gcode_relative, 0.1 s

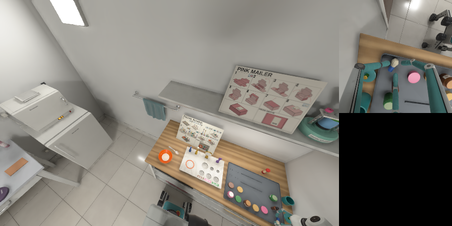R 304 -721 32, 2 7 -100, 35 93 8, 38, tips 0 -25 199, 23 13 199, -22 13 199. Base. Camera 52 14 1164, 62 25 -74, 36 -93 -1

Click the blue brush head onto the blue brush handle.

G91 G1 X0.3 Y-0.6 Z-2.0 A0.0 B0.0 C0.0 S38.8
